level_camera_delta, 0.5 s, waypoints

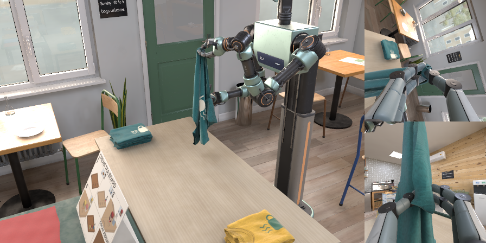R 82 687 1704, -38 -34 -86, -92 0 40, 19, tips 0 -18 145, 12 18 147, -12 18 147. L 82 401 1627, -69 29 66, 10 -87 49, 0, tips 0 5 146, 12 -6 148, -12 -2 146. Base. Camera 1035, -2 43 90, 100 4 0

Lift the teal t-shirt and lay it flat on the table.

R507500498500500500481t500525489i500481493m500480492 L500500500500500500500t500474484i500523488m500518490 B500500500
